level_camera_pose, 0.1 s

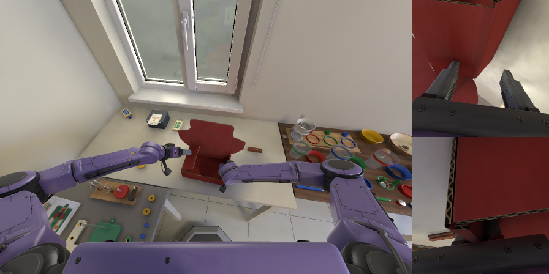R 122 697 337, 11 84 53, -98 -1 21, 13. L -120 631 388, 52 73 44, -85 50 18, 69. Base. Head 0 52. Camera 726, 0 78 62, 100 0 0
R530674334511584553402499521013 L470658347552573544415550518069 B500500500 E500500

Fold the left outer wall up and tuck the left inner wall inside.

R530674334511584553402500521004 L475661346545577545411540520065
